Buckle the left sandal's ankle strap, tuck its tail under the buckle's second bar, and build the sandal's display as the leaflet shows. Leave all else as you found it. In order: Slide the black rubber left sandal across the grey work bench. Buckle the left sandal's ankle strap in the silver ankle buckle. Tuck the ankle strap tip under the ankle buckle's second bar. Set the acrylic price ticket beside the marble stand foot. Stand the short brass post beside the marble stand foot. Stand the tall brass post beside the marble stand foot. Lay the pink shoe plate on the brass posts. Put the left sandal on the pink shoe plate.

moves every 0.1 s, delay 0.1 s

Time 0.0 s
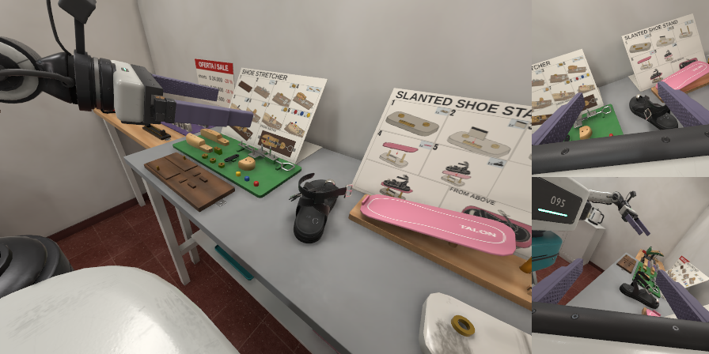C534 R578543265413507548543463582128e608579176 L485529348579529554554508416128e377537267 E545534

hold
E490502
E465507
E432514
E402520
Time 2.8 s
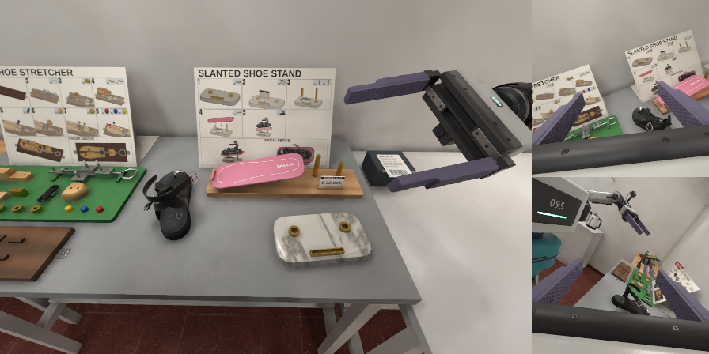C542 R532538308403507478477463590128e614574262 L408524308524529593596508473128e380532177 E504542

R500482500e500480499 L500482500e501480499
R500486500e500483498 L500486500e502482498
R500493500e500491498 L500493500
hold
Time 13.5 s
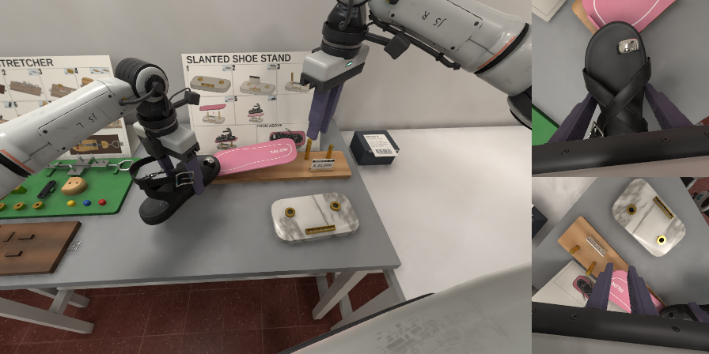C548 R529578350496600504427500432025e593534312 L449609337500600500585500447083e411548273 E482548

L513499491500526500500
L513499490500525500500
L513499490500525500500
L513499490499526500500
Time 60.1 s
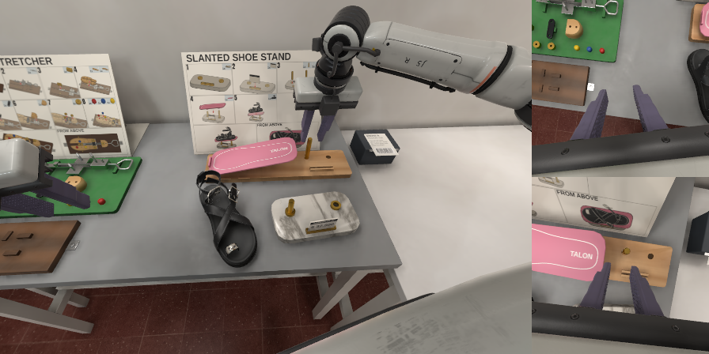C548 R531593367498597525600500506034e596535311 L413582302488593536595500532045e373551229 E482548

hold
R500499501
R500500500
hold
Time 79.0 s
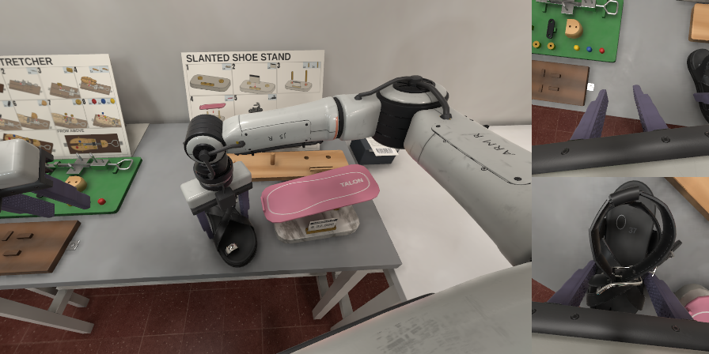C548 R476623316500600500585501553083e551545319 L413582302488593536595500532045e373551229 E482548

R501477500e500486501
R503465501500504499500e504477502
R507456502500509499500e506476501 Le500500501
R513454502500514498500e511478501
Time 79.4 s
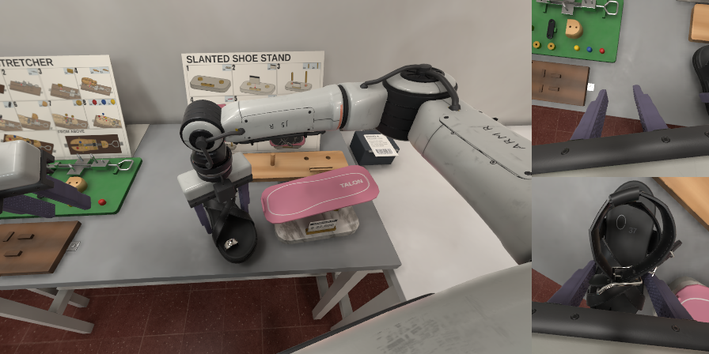C548 R477614316500600500586500551083e552539320 L413582302488593536595500532045e373551229 E482548

R517458503501518498500e512477500 Le500498499
R519475503501521498500
R521490504501523497500
R521495504501524497500
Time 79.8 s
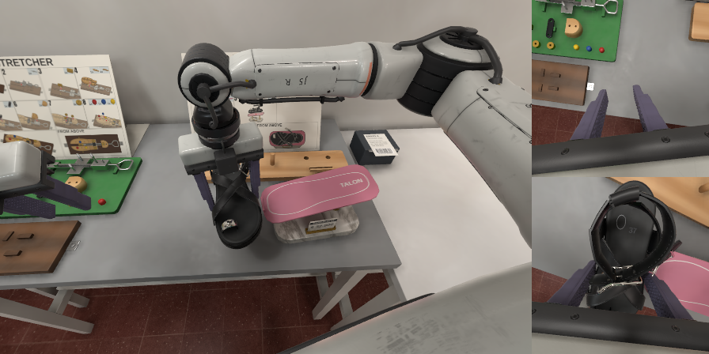C548 R484597317503600500596497526083e557531320 L413582302488593535595500532045e373551229 E482548

R522496503502524497500
R522495503502523497500
R521496504502523498500
R521496504502524498500
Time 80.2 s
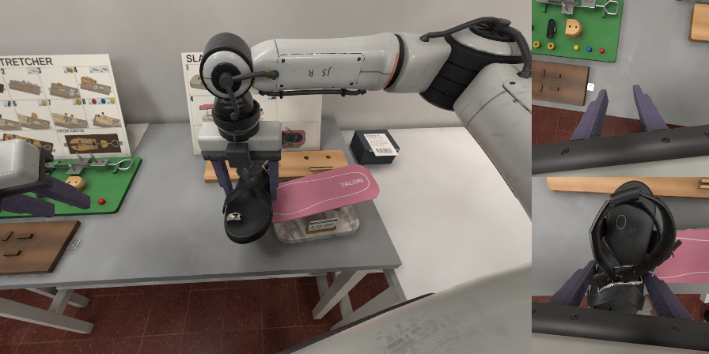C548 R494596319507600501599493489083e564529319 L413582302488593536595500532045e373551229 E482548

R522495503502524497500
R522495503503523497500
R521496504503523497500
R521496504503524498500
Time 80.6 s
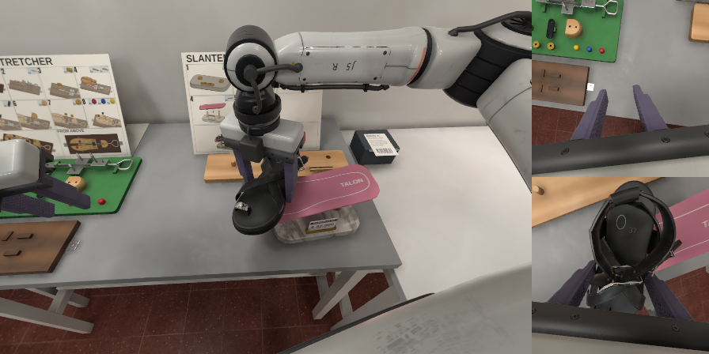C548 R503594321511599502588491454083e571528318 L413582302488593536595500532045e373551229 E482548

R521496504504524498500
R521496503504523497500
R521497503504523497500
R522497504504523498500e514495495
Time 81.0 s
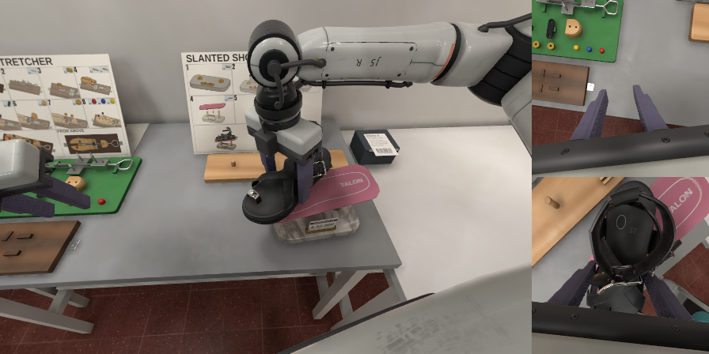C548 R513592322515599502565492424083e578526317 L413582302488593536595500532045e373551229 E482548

R522497504504523498500e516493494
R521499503504523498500e513497495
R519502503504521498500
R514509502503515498500
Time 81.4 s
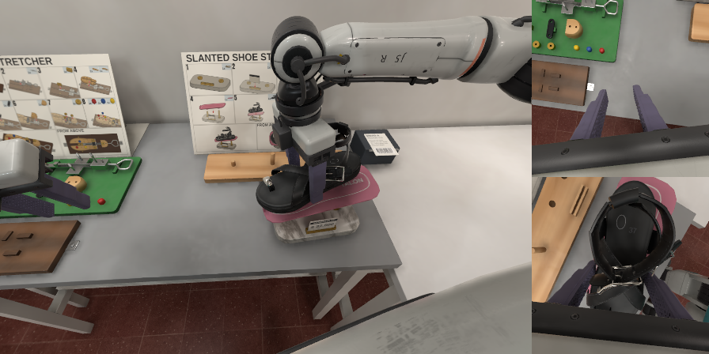C548 R522592324518598503533497406083e585525315 L413582302488593536595500532045e373551229 E482548

R508513501502508499500
R503509501501503499500
hold
hold
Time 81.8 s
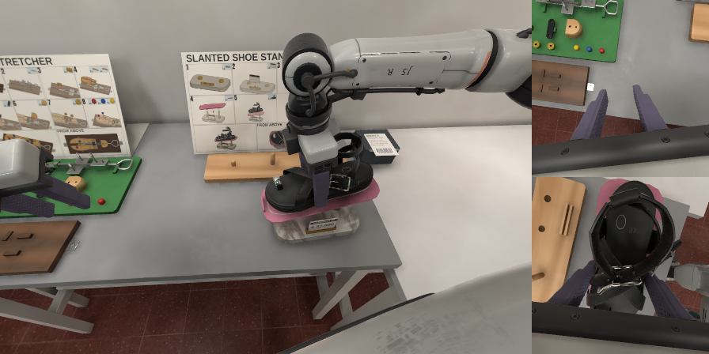C548 R527596325520598503518499402083e587527314 L413582302488593536595500532045e373551229 E482548

R499499499500500500500
hold
R500500500
R500501500
R500503500
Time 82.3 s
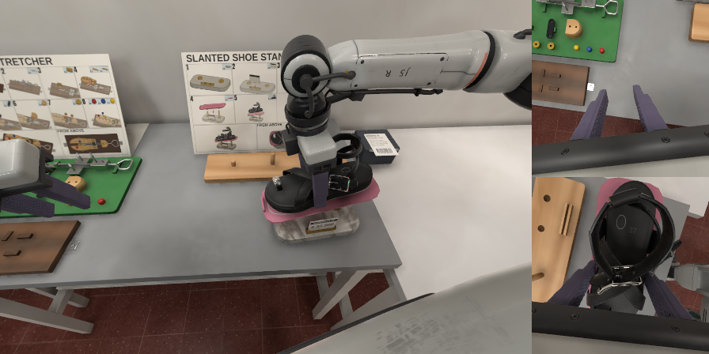C548 R527596325521598503518499402083e587527314 L413582302488593536595500532045e373551229 E482548

R500505500
R500505500
R500504500
R500504500
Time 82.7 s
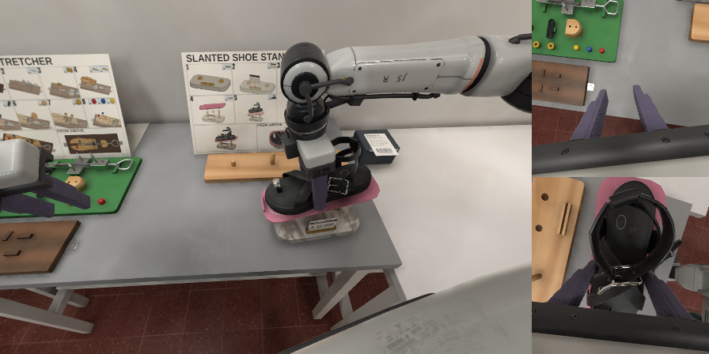C548 R527599325521598503518499402083e587528314 L413582302488593536595500532045e373551229 E482548

hold
hold
R500501500500500500521
hold
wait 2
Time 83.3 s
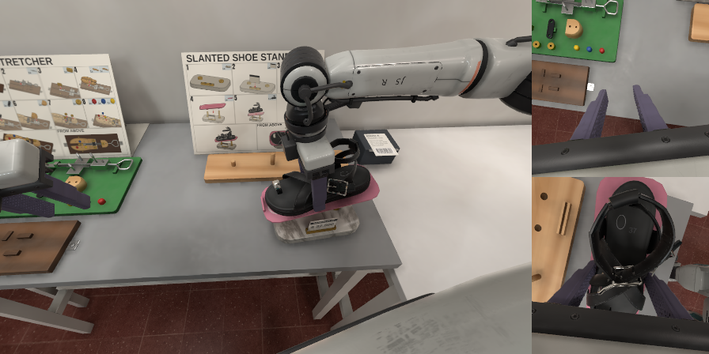C548 R527600325521598503518499402083e587528314 L413582302488593536595500532045e373551229 E482548

hold
hold
R499498500
R498489499
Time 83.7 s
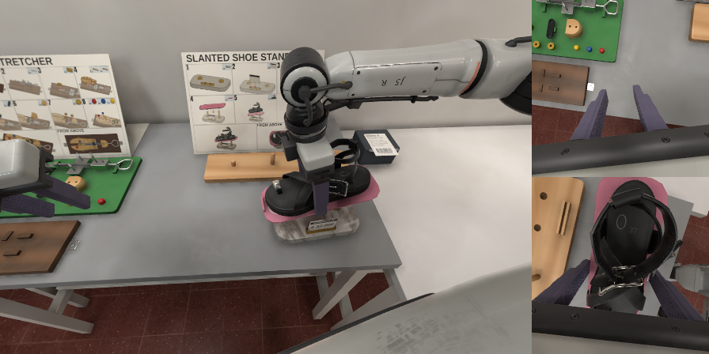C548 R527600325521598503518499402104e587528314 L413582302488593536595500532045e373551229 E482548

R496478499
R493468499e495481499
R491461499e492469497
R491457498e491459493
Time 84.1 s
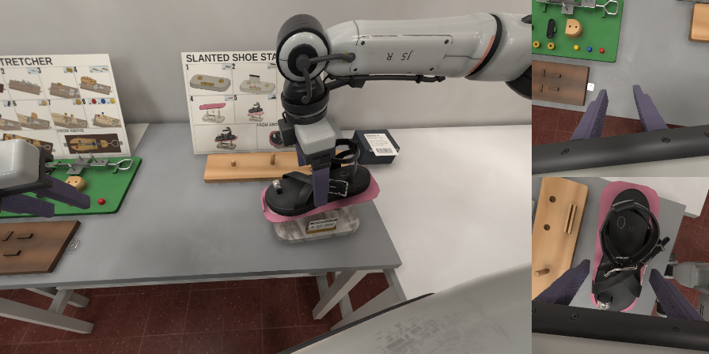C548 R524589324520598503518499402104e586524314 L413582302488593536595500532045e373551229 E482548

R494458495e493455488
R502465482e502456481
R512472468e512460475
R518478462e518465472
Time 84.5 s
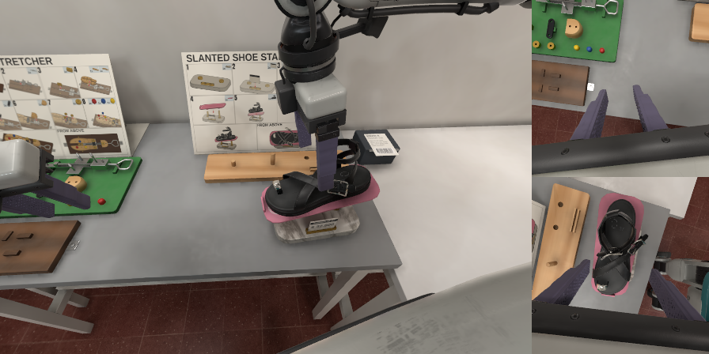C548 R524572319521598503518500402104e584505309 L413582302488593535595500532045e373551229 E482548

R519483461e519470471
R516488468e516481477
R511492477
R506496488
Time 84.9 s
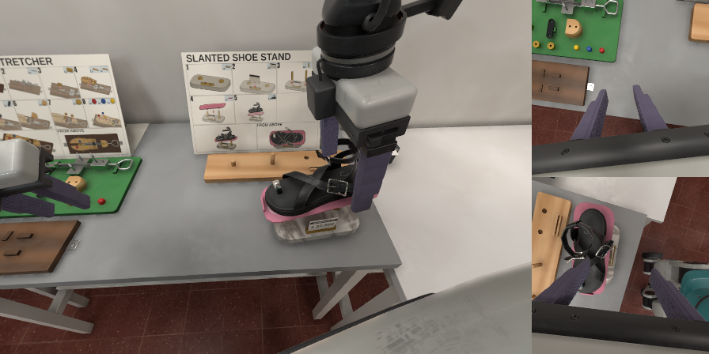C548 R531565304520598504518500402104e591492297 L413582302488593536595500532045e373551230 E482548

R502499496
hold
hold
hold
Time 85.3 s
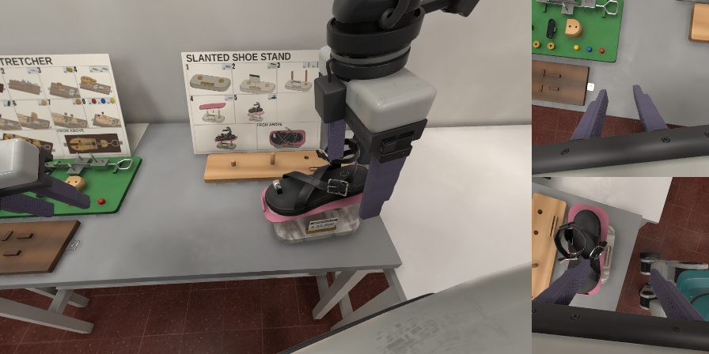C548 R532564302521598503518499402104e593491295 L413582302488593536595500532045e373551229 E482548

hold
hold
hold
hold
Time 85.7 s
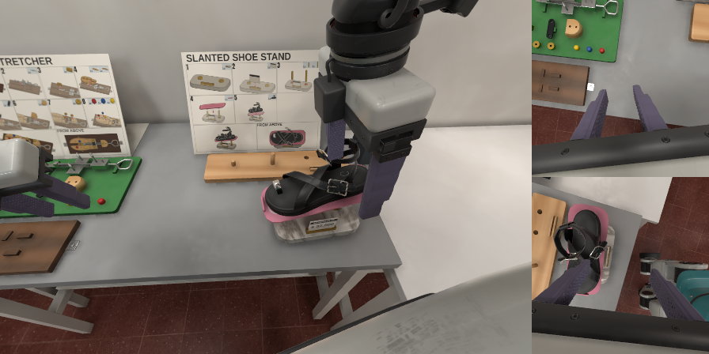C548 R532564302521598503518499402104e593491295 L413582302488593536595500532045e373551229 E482548

hold
hold
hold
hold
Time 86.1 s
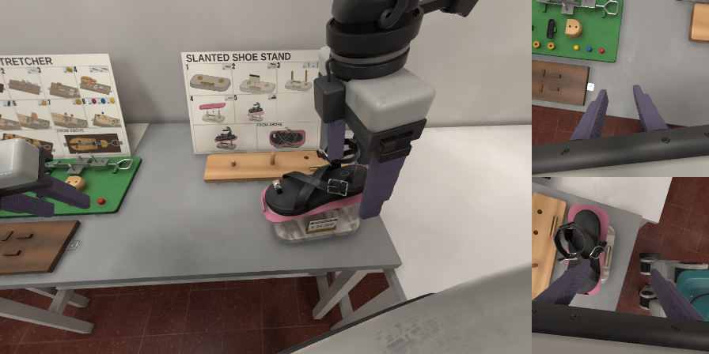C548 R532564302521598503518499402104e593491295 L413582302488593536595500532045e373551229 E482548

done
